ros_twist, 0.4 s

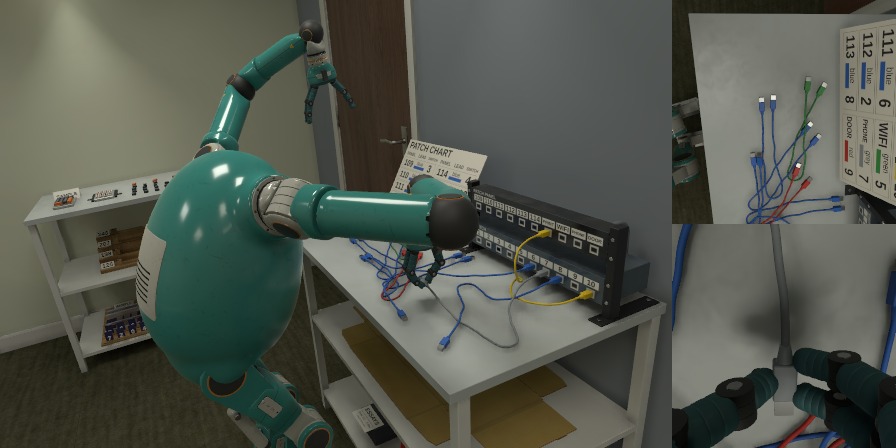R 363 -283 857, -1 5 -100, -97 25 2, 7, tips 0 -12 143, 12 13 146, -12 12 146. L 457 206 1234, 17 5 -98, 95 -27 15, 126, tips 0 75 145, 12 -74 147, -12 -74 147. Base. Camera -347 -1053 1413, 49 80 -35, 82 -56 -11

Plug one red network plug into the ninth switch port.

right_twist: {linear: {x: -0.027, y: -0.171, z: 0.039}, angular: {x: 0.00, y: 0.02, z: -1.21}}
right_gripper: {position: 0.000}
right_thumb: {thumb_x: 0.000, thumb_y: 0.000, thumb_z: 0.000}
right_index: {index_x: 0.000, index_y: 0.000, index_z: 0.000}
right_middle: {middle_x: 0.000, middle_y: 0.000, middle_z: 0.000}
left_twist: {linear: {x: 0.000, y: 0.000, z: 0.000}, angular: {x: 0.00, y: 0.00, z: 0.00}}
left_gripper: {position: 0.126}
left_thumb: {thumb_x: 0.000, thumb_y: 0.000, thumb_z: 0.000}
left_index: {index_x: 0.000, index_y: 0.000, index_z: 0.000}
left_middle: {middle_x: 0.000, middle_y: 0.000, middle_z: 0.000}
cmd_vel: {linear: {x: 0.000, y: 0.000}, angular: {z: 0.000}}
